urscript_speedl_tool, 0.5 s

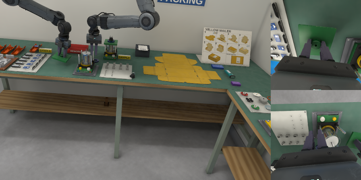R -229 550 1362, -2 100 0, -99 -2 -17, 15. L -475 625 1468, -19 98 10, 96 21 -20, 31. Base. Camera 1501, 4 51 86, 100 -9 0

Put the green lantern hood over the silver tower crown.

speedl(in_tool([0.053, -0.196, 0.049, -0.14, -0.07, -1.21]), a=5) # right
rq_move(134) # right
speedl(in_tool([-0.029, 0.098, -0.198, -0.14, -0.04, -0.19]), a=5) # left
rq_move(255) # left
set_base([0.000, 0.000, 0.000])
